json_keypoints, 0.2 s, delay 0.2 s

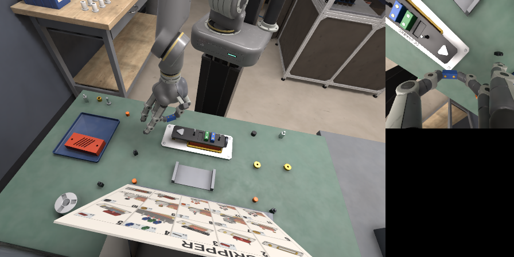R 435 -13 103, 0 0 -100, 83 -56 0, 30, tips 0 -28 175, 30 104 173, 0 25 177, -30 96 176. Base. Camera 817 231 641, -56 -22 -80, -47 88 9
{"arm": {"points": [434.3, -12.5, 223.5, 414.0, 1.1, 103.4, 455.4, -27.0, 103.6], "thumb": [0.0, -28.1, 175.1], "index": [30.3, 104.4, 172.6], "middle": [0.0, 25.3, 177.2], "ring": [-30.3, 95.8, 176.0]}, "base": [0.0, 0.0, 0.000]}

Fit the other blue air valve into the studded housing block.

{"arm": {"points": [427.1, 70.1, 246.8, 409.0, 69.9, 126.9, 444.1, 69.6, 126.7], "thumb": [0.0, -13.4, 170.3], "index": [30.3, 108.4, 169.7], "middle": [0.0, 3.3, 169.2], "ring": [-30.3, 95.2, 175.9]}}
